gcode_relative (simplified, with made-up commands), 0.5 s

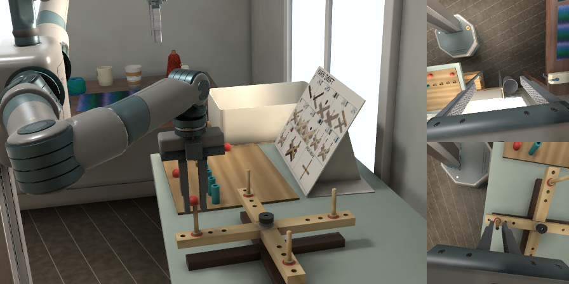R 403 -439 140, 1 0 -100, 100 0 1, 23. L 424 540 345, 0 0 -100, 0 100 0, 128. Base. Camera 267 -1494 673, 16 93 -34, 98 -18 -4

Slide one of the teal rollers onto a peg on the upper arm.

T1 G91 G1 X5.7 Y101.3 Z-5.0 A0.0 B0.2 C0.2 S23.4
T2 G91 G1 X0.0 Y0.4 Z-0.2
